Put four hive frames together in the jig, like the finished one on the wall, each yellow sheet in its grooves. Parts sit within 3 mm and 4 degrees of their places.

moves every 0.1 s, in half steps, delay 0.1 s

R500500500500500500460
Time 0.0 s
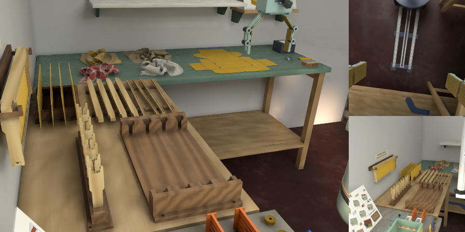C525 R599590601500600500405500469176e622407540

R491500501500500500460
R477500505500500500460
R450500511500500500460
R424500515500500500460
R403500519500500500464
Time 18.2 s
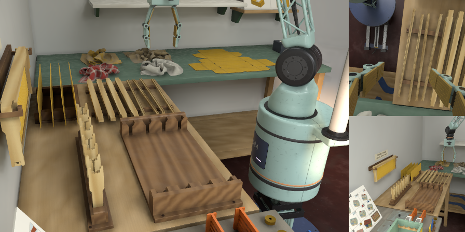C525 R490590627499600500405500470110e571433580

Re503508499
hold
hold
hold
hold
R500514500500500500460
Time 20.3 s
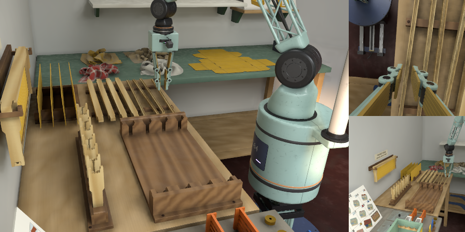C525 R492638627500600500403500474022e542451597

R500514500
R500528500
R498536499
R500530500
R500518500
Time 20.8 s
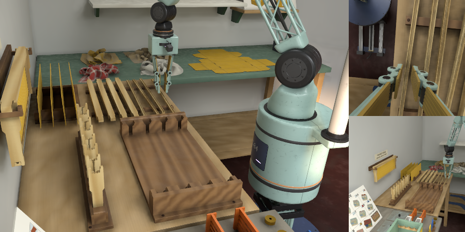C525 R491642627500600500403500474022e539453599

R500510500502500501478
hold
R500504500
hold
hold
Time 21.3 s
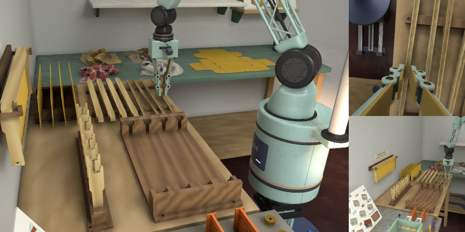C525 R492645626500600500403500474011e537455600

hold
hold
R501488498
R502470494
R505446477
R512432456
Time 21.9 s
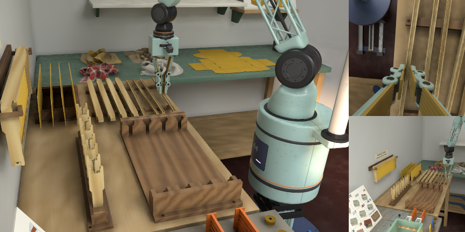C525 R492641626500600501403500474010e539453598

R519432428
R525444409
R527460397
R530470392
R531478390494498498500
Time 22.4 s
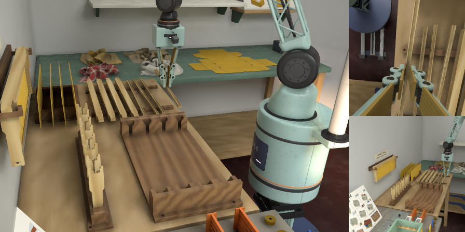C525 R497626605499600503403500474010e553441581

R531484390
R532488388494498498500
R530492388
R530494388494498498500
R532496388
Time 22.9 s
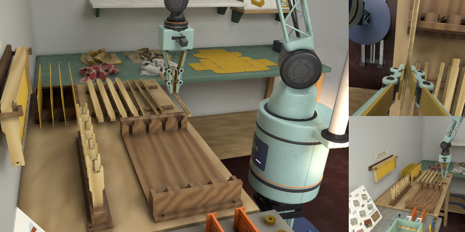C525 R504622576500600503404500473010e562436564

R532498386492498499500
R532500388492498499500
R531500390492498498500
R530502392
R530504392492498498500
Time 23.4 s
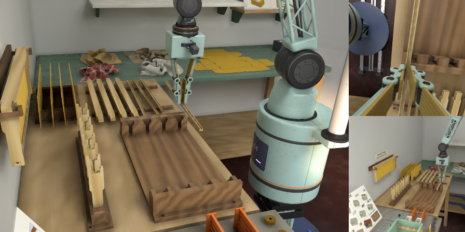C525 R512622547499600503404500471010e568433551

R530504392
R530504392492498498500
R530504392
R530508392492498498500
R530510392
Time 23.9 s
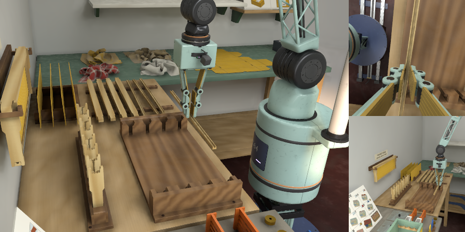C525 R519622519499600503405500470010e571433538

R529514396
R527518402
R521524423
R513526452
R507520477495500496500
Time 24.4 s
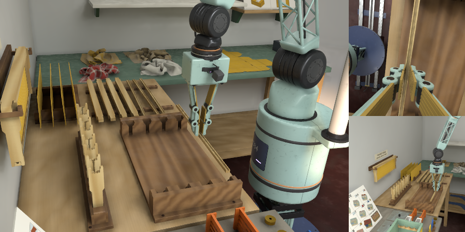C525 R525627496499600502405499470010e570436523

hold
hold
hold
R498504499
R500512500
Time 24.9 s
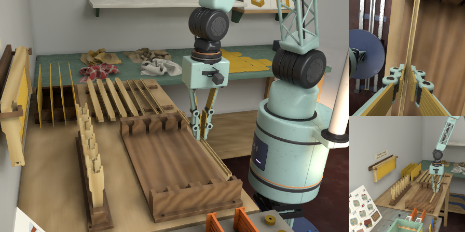C525 R525629494500600500405500470010e567437521

R500524500
R500532500
R501536498497500501500
R502540501
R500544500
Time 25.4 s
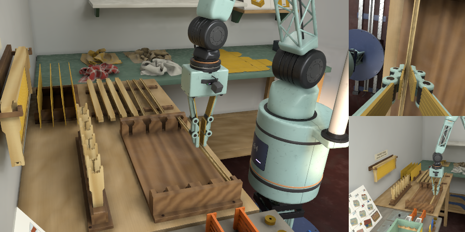C525 R525636494500600499405500470011e561440518

R499544497
R500536500
R500524500
R500514500
R500506500
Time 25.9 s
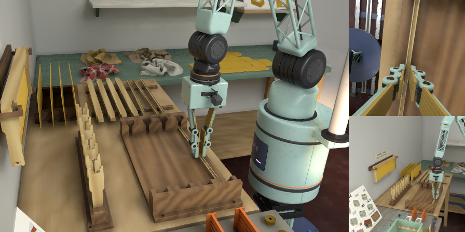C525 R525645494499600500405499470011e551446511

R500506500
hold
hold
R500504500500500500511
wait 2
R500500500
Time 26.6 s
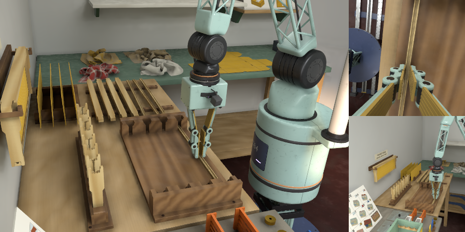C525 R525645494500600500405500469011e550446511

R501488503
R497470510
R488452530
R478442556
R471446583
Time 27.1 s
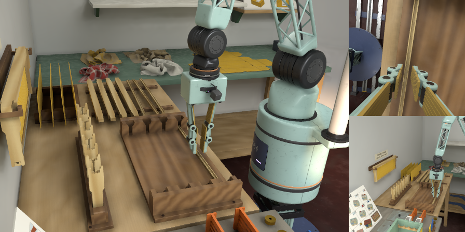C525 R524640497499600500405499469022e555443516

R465460596
R461474603
R462480605
R460486605
R460490605
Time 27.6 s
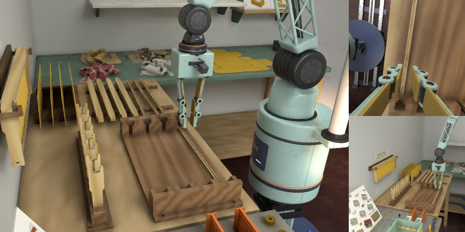C525 R516629521500600497405499469022e561437537

R459494609
R460498611
R460500611
R460500611
R460502613
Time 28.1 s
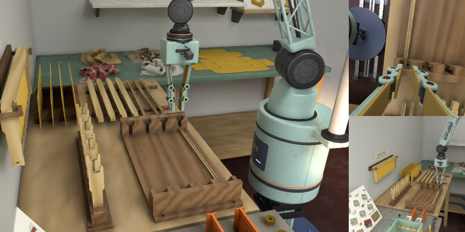C525 R506628549500600496405499469022e558437552

R460502613
R458504612
R458506612508502501500
R460508611
R460508611
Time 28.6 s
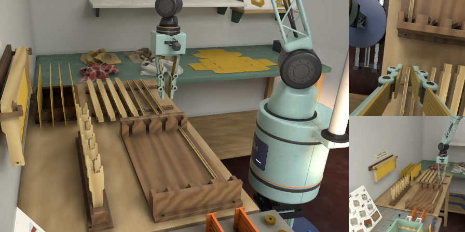C525 R496628578500600497405499470022e552440568

R460508611
R458510612
R458514611
R458516611
R460522605
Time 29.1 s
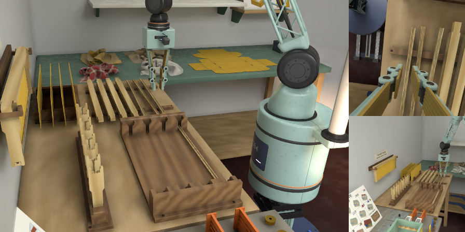C525 R486630606500600497405500470022e544446584

R465528596
R474532569
R483530539
R493520515
R496510505
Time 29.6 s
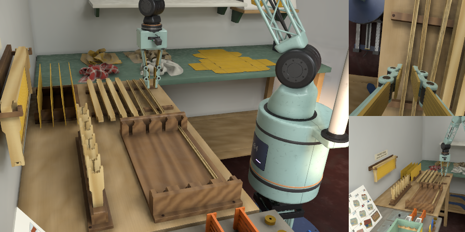C525 R479636627501600498405500470022e536454597

hold
hold
R500514500
R500528500
R498536499
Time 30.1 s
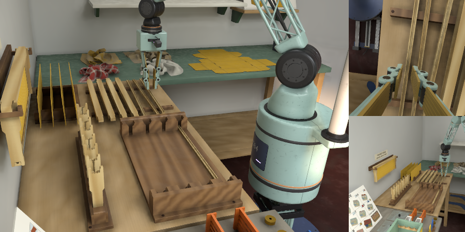C525 R479638627500600500405500470022e535454597

R500530500
R500520500
R500510500500500500478
R501504498
hold
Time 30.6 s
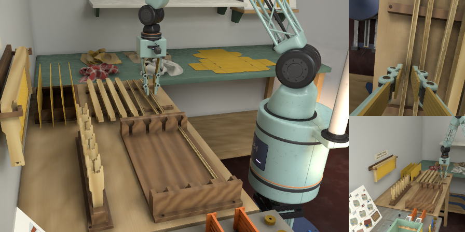C525 R479645627500600500405500470022e531458599

R500502500
hold
hold
hold
hold
R501486498
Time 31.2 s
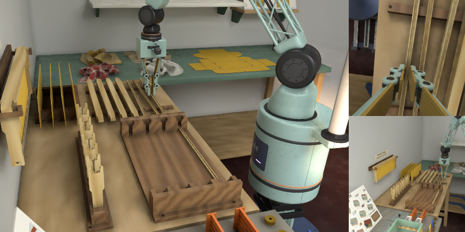C525 R478645627500600500405500470011e530458599

R503468490
R510448468
R514438442
R520440418
R525450403
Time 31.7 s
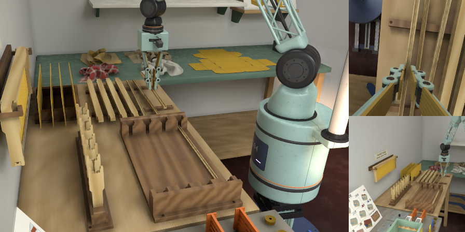C525 R480634619499600501404499470011e538452592

R526464393
R528472387
R528478387
R530480388
R530484386
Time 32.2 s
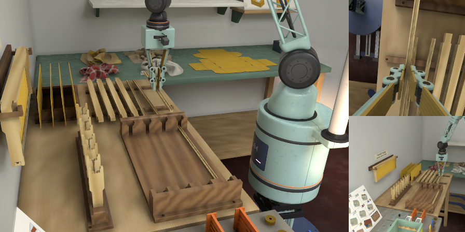C525 R487625591499600502404500470011e548442573

R530488386
R528490385
R528490385
R529492383
R529494383
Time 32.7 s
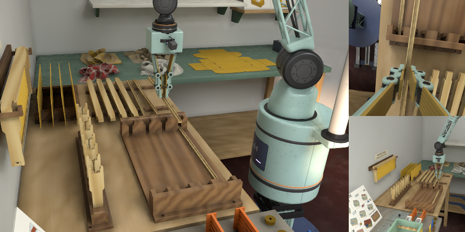C525 R494622561499600503405500470011e556438557

R529496383
R528496385
R528498385492498498500
R529498383
R527500383
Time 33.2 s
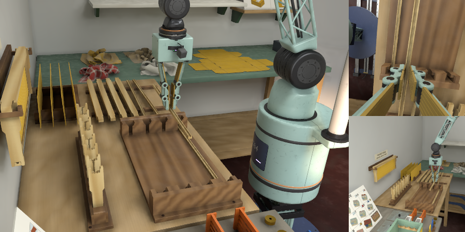C525 R501621531499600503405500470011e562436543

R527502383
R526508385
R528512385
R528520393
R524528405
